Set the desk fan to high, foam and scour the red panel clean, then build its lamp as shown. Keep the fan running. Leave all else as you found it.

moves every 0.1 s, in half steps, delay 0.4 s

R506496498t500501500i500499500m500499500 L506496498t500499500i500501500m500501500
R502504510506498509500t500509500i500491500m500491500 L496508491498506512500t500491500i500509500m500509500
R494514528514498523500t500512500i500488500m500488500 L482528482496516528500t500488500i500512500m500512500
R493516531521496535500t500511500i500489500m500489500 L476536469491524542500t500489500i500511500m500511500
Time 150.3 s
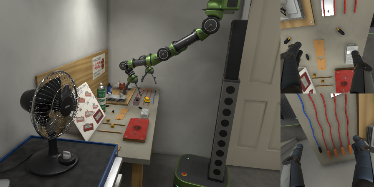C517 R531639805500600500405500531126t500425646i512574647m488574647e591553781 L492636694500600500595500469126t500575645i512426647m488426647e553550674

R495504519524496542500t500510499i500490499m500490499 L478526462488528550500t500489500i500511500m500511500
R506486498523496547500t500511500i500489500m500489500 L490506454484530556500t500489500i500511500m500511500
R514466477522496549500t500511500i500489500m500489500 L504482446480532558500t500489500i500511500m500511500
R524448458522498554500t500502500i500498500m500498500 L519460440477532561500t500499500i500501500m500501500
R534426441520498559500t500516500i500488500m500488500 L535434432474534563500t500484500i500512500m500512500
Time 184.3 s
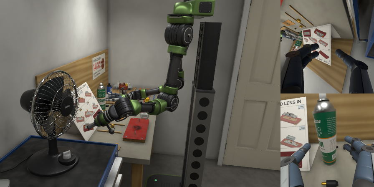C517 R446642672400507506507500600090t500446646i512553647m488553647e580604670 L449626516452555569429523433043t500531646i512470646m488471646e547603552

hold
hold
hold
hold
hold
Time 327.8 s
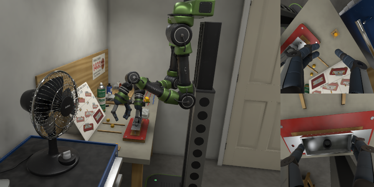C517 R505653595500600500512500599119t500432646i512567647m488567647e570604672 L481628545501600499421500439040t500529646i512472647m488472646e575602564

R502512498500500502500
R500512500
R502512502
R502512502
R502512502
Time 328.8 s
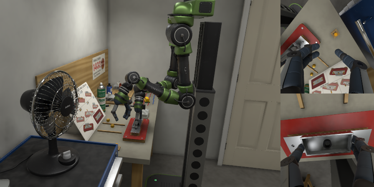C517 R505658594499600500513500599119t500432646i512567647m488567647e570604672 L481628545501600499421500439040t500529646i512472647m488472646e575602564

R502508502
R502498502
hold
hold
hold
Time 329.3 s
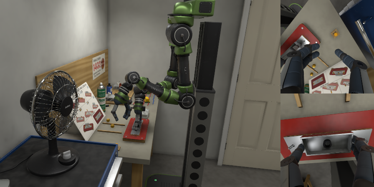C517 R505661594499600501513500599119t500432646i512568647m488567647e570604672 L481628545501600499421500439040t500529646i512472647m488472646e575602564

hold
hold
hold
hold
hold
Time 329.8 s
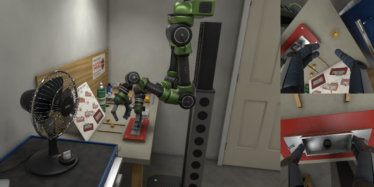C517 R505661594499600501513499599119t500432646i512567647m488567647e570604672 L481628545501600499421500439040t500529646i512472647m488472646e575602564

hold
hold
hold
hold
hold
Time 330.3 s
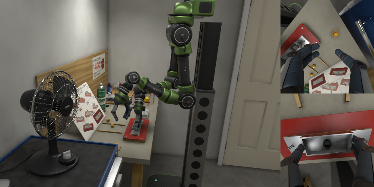C517 R505661594499600501513500599119t500432646i512567647m488567647e570604672 L481628545501600499421500439040t500529646i512472647m488472646e575602564

hold
hold
hold
hold
hold
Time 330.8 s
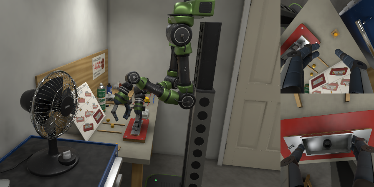C517 R505661594499600501513500599119t500432646i512567647m488567647e570604672 L481628545501600499421500439040t500529646i512472647m488472646e575602564

hold
hold
hold
hold
hold
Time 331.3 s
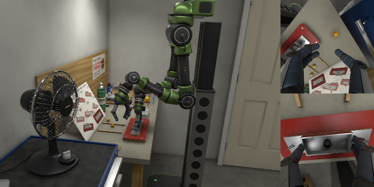C517 R505661594499600501513500599119t500432646i512567647m488567647e570604672 L481628545501600499421500439040t500529646i512472647m488472646e575602564

hold
hold
hold
hold
hold
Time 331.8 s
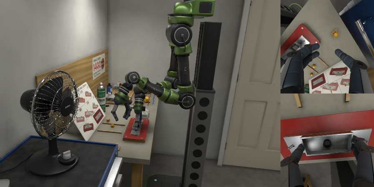C517 R505661594499600501513500599119t500432646i512567647m488567647e570604672 L481628545501600499421500439040t500529646i512472647m488472646e575602564

hold
hold
hold
hold
hold
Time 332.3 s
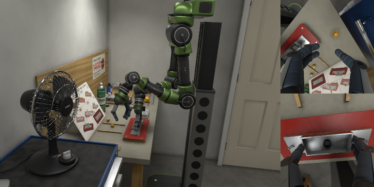C517 R505661594499600501513500599119t500432646i512567647m488567647e570604672 L481628545501600499421500439040t500529646i512472647m488472646e575602564

hold
hold
hold
hold
hold
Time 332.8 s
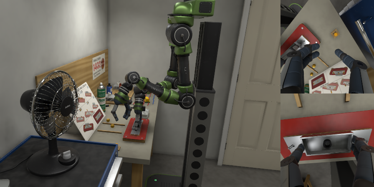C517 R505661594499600501513500599119t500432646i512567647m488567647e570604672 L481628545501600499421500439040t500529646i512472647m488472646e575602564

hold
hold
hold
hold
hold
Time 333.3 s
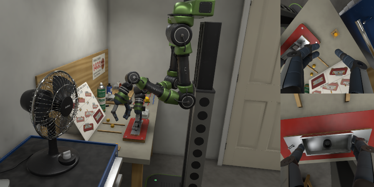C517 R505661594499600501513500599119t500432646i512567647m488567647e570604672 L481628545501600499421500439040t500529646i512472647m488472646e575602564

hold
hold
hold
hold
hold
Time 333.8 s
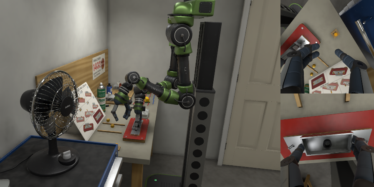C517 R505661594499600501513500599119t500432646i512567647m488567647e570604672 L481628545501600499421500439040t500529646i512472647m488472646e575602564

hold
hold
hold
Rt500523504i500479504m500479504
Rt500509502i500492502m500492502
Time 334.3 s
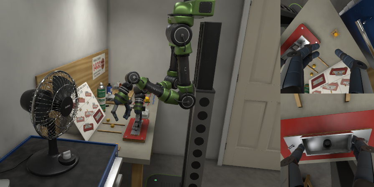C517 R505661594499600501513500599119t500432646i512567647m488567647e570604672 L481628545501600499421500439040t500529646i512472647m488472646e575602564

Rt500499500i500501500m500501500
Rt500498500i500502500m500502500
Rt500497500i500503500m500503500
Rt500497501m500503501
Rt500496500i500502500m500503500
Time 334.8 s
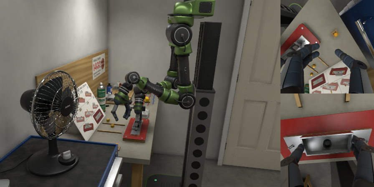C517 R505661594499600501513500599119t500431645i512568647m488568647e570604672 L481628545501600499421500439040t500529646i512472647m488472646e575602564

Ri500502500m500502500
Rt500499500
Ri500501500
R500496502
R499468506500502500500
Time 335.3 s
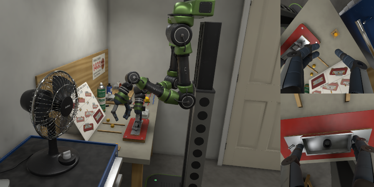C517 R505661594499600500513500599126t500425645i512572647m488573647e570604672 L481628545501600499421500439040t500529646i512472647m488472646e575602564

R492436514500506500500
R471432542500516500500
R449450575500530500500 L501500506500502500500
R434470600500540500500 L492510534500512500500
R427478610500544500500 L479524569500526500500
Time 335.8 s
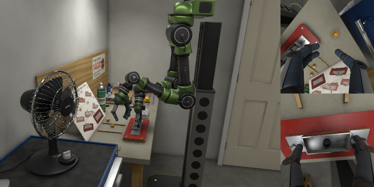C517 R505659595499600500513500599126t500425645i512574647m488574646e570604672 L481628545501600499421500439040t500529646i512472647m488472646e575602564

R428482612500542500500 L467536602500538500500
R426484612502542500500 L460544622500546500500
R425484610502544500500 L458546630500548502500
R425482610502544500500 L456548633502550502500
R425484610500544500500 L456548633502550502500
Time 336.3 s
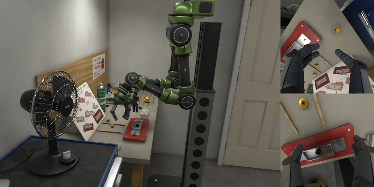C517 R493648613499600500537501593126t500425645i512574647m488574646e573604674 L479630552501600499415500447040t500529646i512472647m488472646e575602563

R427484610500542500500 L456550635502550502500
R432486601500540500500 L458548634504548501500
R443486586502534500500 L460548630504548501500
R462490556502522502500 L467554604504538501500
R483496528 L477560572502526502500
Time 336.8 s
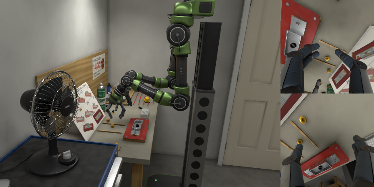C517 R476645637500600499566500576126t500425645i512574647m488574646e570604672 L469641580500600498402500481040t500529646i512472647m488472646e568603559

R497498507 L489546537502514500500
hold
hold
R502498500500500500500
L502500500
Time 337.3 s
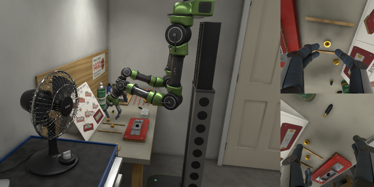C517 R466643652500600499579500562126t500425645i512574647m488574646e564604671 L461653604500600500401500510040t500529646i512472647m488472646e556604562

hold
hold
hold
hold
hold
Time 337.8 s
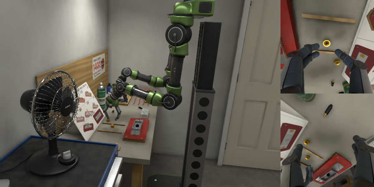C517 R466643652500600500579500562126t500425645i512574647m488574646e564604671 L461655605500600500401500512040t500529646i512472647m488472646e555604563

L502498500
hold
hold
hold
hold
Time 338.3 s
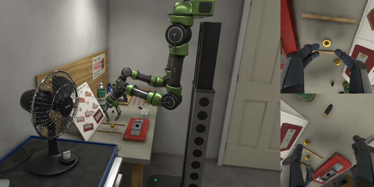C517 R466643652500600500579500562126t500425645i512574647m488574646e564604671 L461655605500600500401500512040t500529646i512472647m488472646e555604563

hold
hold
hold
hold
hold
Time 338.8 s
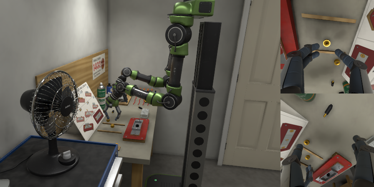C517 R466643652500600500579500562126t500425645i512574647m488574646e564604671 L461655605500600500401500512040t500529646i512472647m488472646e555604563

hold
hold
hold
hold
hold
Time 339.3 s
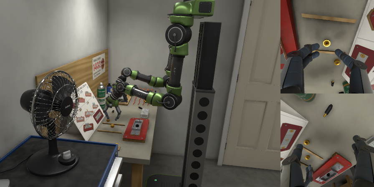C517 R466643652500600500579500562126t500425645i512574647m488574646e564604671 L461655605500600500401500512040t500529646i512472647m488472646e555604563

hold
hold
hold
hold
Rt500509500i500492500m500491500 L502530498
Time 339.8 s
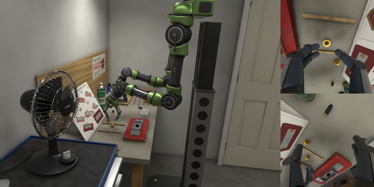C517 R466643652500600500579500562126t500425645i512574647m488574646e564604671 L461655605500600500401500512040t500529646i512472647m488472646e555604563

Rt500508502i500498501m500497501 L502560498500502502500
Rt500512504i500491503m500491503 L503576495
Rt500503499i500497499m500496499 L504566497
Rt500500498m500498499 L502542498
Rm500500498
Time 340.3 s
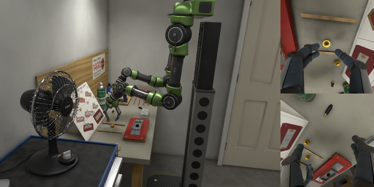C517 R466643652500600500579500562122t500430646i512569647m488569647e564604671 L461658605500600500401500512040t500529646i512472647m488472646e555604563

Rt500501499i500498499m500499499
Rt500511502i500492502m500491502
Rt500502500i500498500m500498500
Rt500509501i500492501m500492501
Rt500496499i500502499m500502499
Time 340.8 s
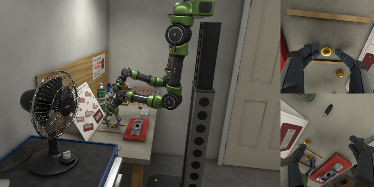C517 R466643652500600500579500562114t500434646i512565647m488565647e564604671 L461669604500600500401500513040t500529646i512472647m488472646e555604563

R502498498m500503499
hold
hold
hold
hold
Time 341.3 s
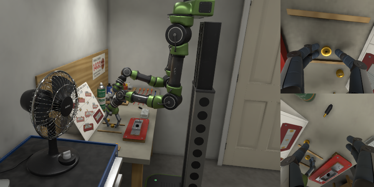C517 R466643652500600500579500562102t500440646i512560647m488559647e564604671 L461669604499600500401499513040t500529646i512472647m488472646e555604563

hold
hold
hold
hold
hold
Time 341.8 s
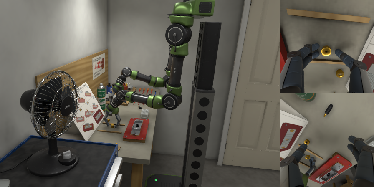C517 R466643651500600500579500562109t500437646i512562647m488562647e564604671 L461669604500600500401499513040t500529646i512472647m488472646e555604563

hold
hold
hold
hold
hold
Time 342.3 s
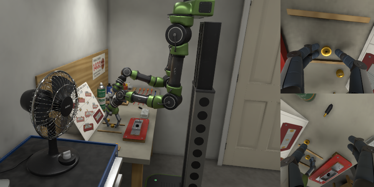C517 R466643651500600500579500562109t500437646i512562647m488562647e564604671 L461669604500600500401499513040t500529646i512472647m488472646e555604563

hold
hold
Lt500495500i500505500m500503501
Li500506500m500504501
Lt500494500i500506500m500505500
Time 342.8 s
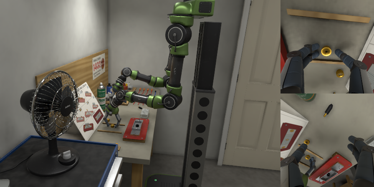C517 R466643651500600500579500562109t500437646i512562647m488562647e564604671 L461669604500600500401499513040t500529646i512472647m488472646e555604563

Lt500494500i500506500m500506500
Lt500494500i500506500m500506500
Lt500494500i500506500m500505500
Lt500494500i500506500m500506500
Lt500499500i500501500m500506500
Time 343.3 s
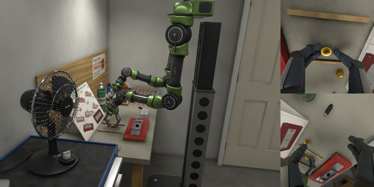C517 R466643651500600500579500562109t500437646i512562647m488562647e564604671 L461669604500600500401499513030t500523646i512477647m488476647e555604563

Lm500506499
Lt500494498i500505498m500503499
R502500500 Lt500488496i500509497m500505498
Lt500486495i500510497m500507497
hold
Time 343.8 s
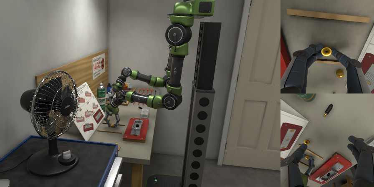C517 R466643651500600500579500562109t500437646i512562647m488562647e564604671 L461668604499600500401499513019t500519646i512482648m488483647e555604563

Li500511497m500509497
Li500511496
hold
Li500512496m500509496
Lt500488495
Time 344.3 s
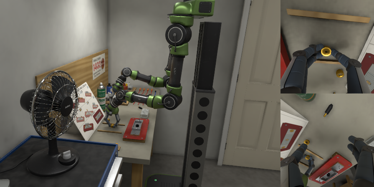C517 R466643651500600500579500562109t500437646i512562647m488562647e564604671 L461669604500600500401499513016t500516645i512483647m488483647e555604563

Lm500510496
Lt500487495
hold
Li500513496
hold
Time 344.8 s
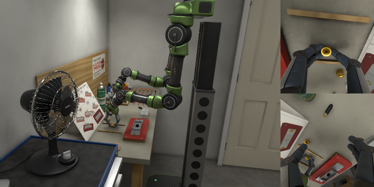C517 R466643651500600500579500562109t500437646i512562647m488562647e564604671 L461669604500600500401499513016t500516645i512483647m488483646e555604563

Lt500486494i500513495m500511496
Rt500502500i500497500m500496500 L502496500
Rt500511500i500488500m500488500 L504472499
Rm500488500 L509444494500498500500i500514495
Rt500511500i500488500m500488500 L537434471500492500500t500485494m500512496
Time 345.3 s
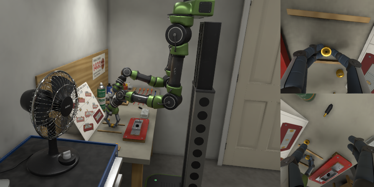C517 R466643651500600500579500562109t500437646i512562647m488562647e564604671 L461669604500600500401499513016t500516645i512483647m488483646e555604563

Rt500511500i500488500m500488500 L571442444500486500500
R504498499t500511500i500490500m500495500 L597456420498482498500
Rt500504500i500495500m500495500 L607466412498480498500
Rt500504500i500497500m500496500 L609472410498480498500
Rt500505499i500495500m500494500 L607474410500480500500
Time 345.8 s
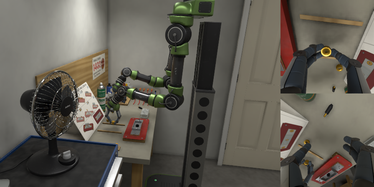C517 R466643652500600500579500562083t500449646i512549647m488548647e564604671 L464660602499600501401499510016t500516645i512483647m488483646e558604562

Rt500502500i500498500m500498500 L607474412500480500500
Rt500508499i500493500m500493500 L604476415500480498500
Rt500499500i500501500m500501500 L585498433498484498500
L558522454498490498500
L530528476
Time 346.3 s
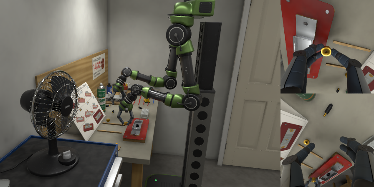C517 R466643651500600500579500562064t500459646i512540647m488540647e564604671 L487653582500600500400500495016t500516645i512483647m488483646e582600551

hold
hold
hold
hold
hold
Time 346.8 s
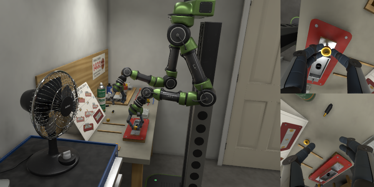C517 R466643651500600500579500562064t500459645i512540647m488540647e564604671 L502654570500600500401500486016t500516645i512483647m488483646e601592549

hold
hold
hold
hold
hold
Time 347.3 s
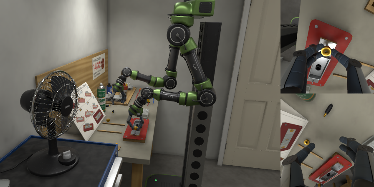C517 R466643651500600500579500562065t500459645i512540647m488540647e564604671 L502655570501600499401500486016t500516645i512483647m488483646e602592550

hold
hold
hold
hold
hold
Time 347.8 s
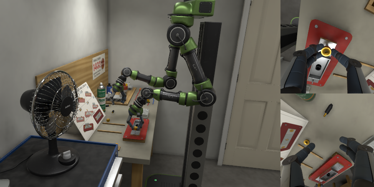C517 R466643651500600500579500562065t500459645i512540647m488540647e564604671 L502655570501600499401500486016t500516645i512483647m488483646e602592550

Lt500486495i500515494
hold
hold
hold
hold
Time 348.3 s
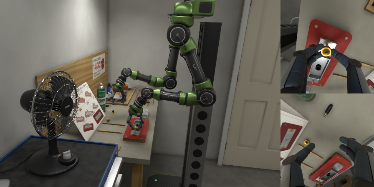C517 R466643651500600500579500562065t500459645i512540647m488540647e564604671 L502655570501600499401500486016t500516645i512483647m488483646e602592550

hold
hold
L502504500
L499508496498500500500
L499510496496500499500
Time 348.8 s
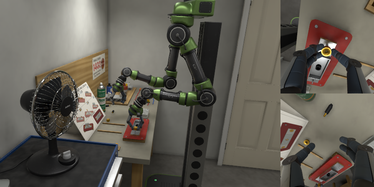C517 R466643651500600500579500562065t500459645i512540647m488540647e564604671 L502655570501600499401500486016t500516645i512483647m488484646e602592550

L499510496
L500512500
L500514500
L502514502
L502512500
